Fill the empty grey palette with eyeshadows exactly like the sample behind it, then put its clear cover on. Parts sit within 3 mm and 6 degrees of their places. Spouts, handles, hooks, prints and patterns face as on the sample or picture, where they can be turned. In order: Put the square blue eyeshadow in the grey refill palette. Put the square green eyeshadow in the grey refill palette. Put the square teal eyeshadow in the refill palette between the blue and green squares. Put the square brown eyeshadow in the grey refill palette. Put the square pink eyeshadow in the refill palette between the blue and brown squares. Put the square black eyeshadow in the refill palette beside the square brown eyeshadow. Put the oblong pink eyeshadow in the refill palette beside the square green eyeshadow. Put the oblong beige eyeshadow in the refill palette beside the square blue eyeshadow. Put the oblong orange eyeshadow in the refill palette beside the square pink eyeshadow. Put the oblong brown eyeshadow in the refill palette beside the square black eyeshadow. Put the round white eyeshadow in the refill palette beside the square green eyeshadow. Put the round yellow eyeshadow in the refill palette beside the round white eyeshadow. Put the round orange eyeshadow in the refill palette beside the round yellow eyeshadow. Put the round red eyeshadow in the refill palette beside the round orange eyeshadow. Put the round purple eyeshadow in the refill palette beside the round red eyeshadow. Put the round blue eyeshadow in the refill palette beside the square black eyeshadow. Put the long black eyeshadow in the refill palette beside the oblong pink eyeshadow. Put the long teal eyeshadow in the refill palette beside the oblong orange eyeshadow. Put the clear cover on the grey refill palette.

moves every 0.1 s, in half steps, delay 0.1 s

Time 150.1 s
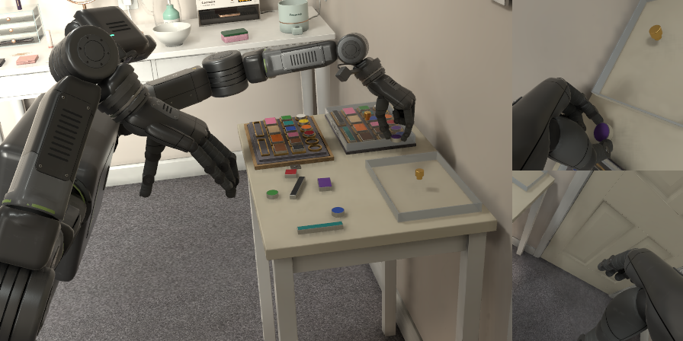C526 R469608456500600500600500503096t515488623i521606624m504606625r487607622l472604602e421613403 L565660608503600500413502549011t515472624i516436625m507456568r490460560l479460554e469625636

L385498535m500500497r500499498l500499498e410506594
L385498535498506502500e410504582
L385496535498506500500e407506574
L387498535m500499498r499499499l500499499e408510564
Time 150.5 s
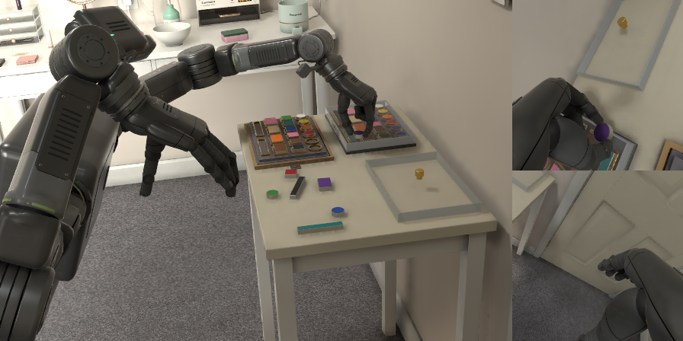C526 R469608456500600500600500503096t515488623i521606624m504606625r487607622l472604602e421613403 L544660615502600500414502552011t515472624i515436625m507456564r491459558l479460552e451626656

L393500534500504502500e409512554
L414506526500504502500e427510538
L437514519r500499499
L465516510
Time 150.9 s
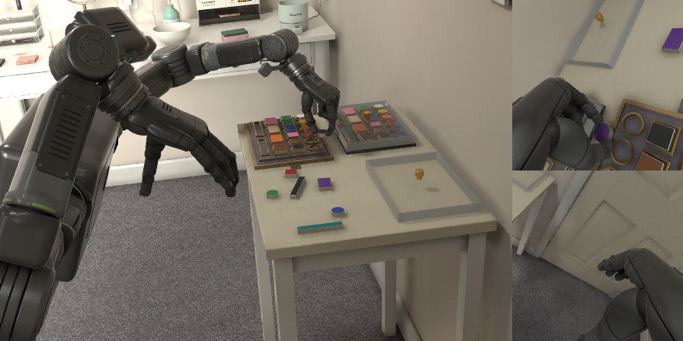C526 R469608457500600500600500503096t515488623i521606624m504606625r487607622l472604602e421613403 L524660621502600499416503554012t515472624i515436625m507455563r490458557l478459551e434628667

hold
hold
hold
hold
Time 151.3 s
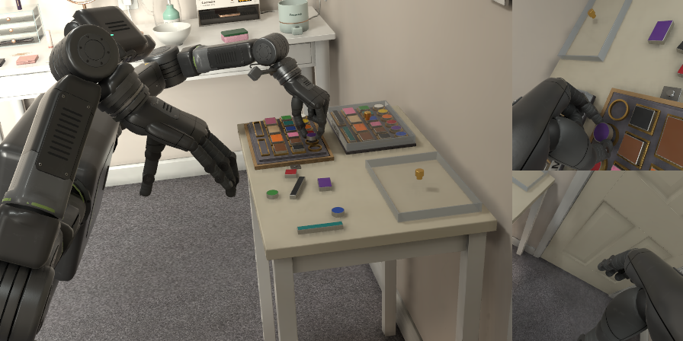C526 R469608456500600500600500503096t515488623i521606624m504606625r487607622l472604602e421613403 L520663622502600499416502554012t515472624i515436625m507455563r490458556l478459551e430629668

L496500502
L496504502
L496506502
L498506500
